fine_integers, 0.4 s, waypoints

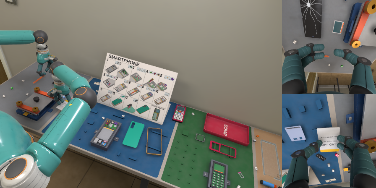R 430 186 48, 0 1 -100, -25 97 1, 38, tips 0 -26 146, 12 29 147, -12 29 147. L 461 421 108, -5 3 -100, -89 -45 3, 21, tips 0 20 129, 12 -18 130, -12 -18 130. Base. Camera 58 -652 881, 59 48 -65, 69 -72 9
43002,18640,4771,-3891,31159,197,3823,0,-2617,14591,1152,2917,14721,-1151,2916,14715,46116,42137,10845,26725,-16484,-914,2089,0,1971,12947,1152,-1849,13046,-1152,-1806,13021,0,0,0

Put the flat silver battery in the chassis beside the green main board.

43604,13959,7953,-3891,31151,206,2365,0,-1938,14415,1152,2306,14613,-1151,2266,14595,46104,42142,10875,26693,-16470,-905,2191,0,1979,13039,1151,-1874,13115,-1152,-1817,13014,-5,29,-2
